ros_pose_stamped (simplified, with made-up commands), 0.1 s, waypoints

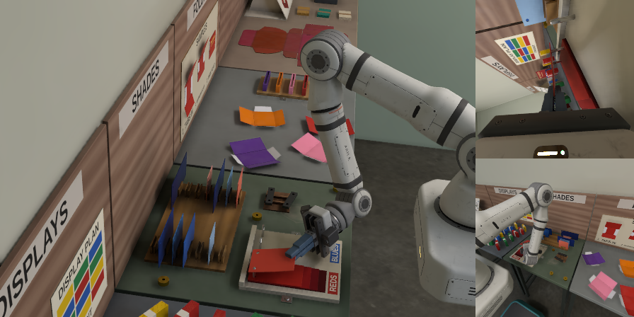R 442 84 67, 58 79 -22, -26 -8 -96, 2. Base. Camera 413 1366 1067, 11 -85 -51, -99 -16 5
pose: {position: {x: 0.4419, y: 0.0839, z: 0.0668}, orientation: {x: -0.720, y: 0.304, z: -0.144, w: 0.608}}
gripper: {position: 0.0018}
base: {forward: 0.0000, left: 0.0000, turn_left: 0.000}

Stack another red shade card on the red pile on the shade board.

pose: {position: {x: 0.4417, y: 0.0840, z: 0.0619}, orientation: {x: -0.720, y: 0.304, z: -0.144, w: 0.607}}
gripper: {position: 0.0000}
base: {forward: -0.0003, left: 0.0000, turn_left: 0.000}
